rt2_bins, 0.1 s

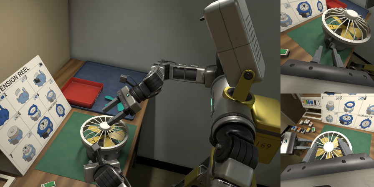R 466 49 1057, 65 42 -63, 55 -84 0, 66. L 457 184 947, 43 -70 -57, -85 -52 0, 32. Base. Camera 259 761 1670, 12 -82 -56, -97 -22 12

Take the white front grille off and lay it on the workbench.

0 129 129 121 128 128 128 102 133 121 122 128 128 127 182 128 128 128
